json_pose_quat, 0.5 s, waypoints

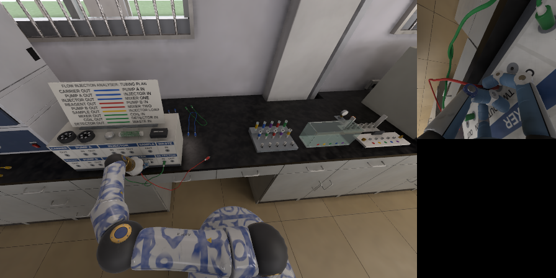R 488 470 46, 47 -2 -88, 88 -4 47, 15, tips 0 29 103, 8 -3 125, -8 -3 125. Base. Head -5 47. Camera 17 144 749, 68 -6 -73, -9 -100 0
{"arm": {"position": [0.488, 0.470, 0.046], "rotation": [0.177, 0.701, 0.670, 0.169], "gripper": 0.015, "thumb": [0.000, 0.029, 0.103], "index": [0.008, -0.003, 0.125], "middle": [-0.008, -0.003, 0.125]}, "base": [0.000, 0.000, 0.000], "head": [-0.086, 0.821]}

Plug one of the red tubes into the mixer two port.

{"arm": {"position": [0.505, 0.468, 0.045], "gripper": 0.013, "thumb": [0.000, 0.028, 0.102], "index": [-0.008, 0.000, 0.116], "middle": [0.008, 0.000, 0.117]}}
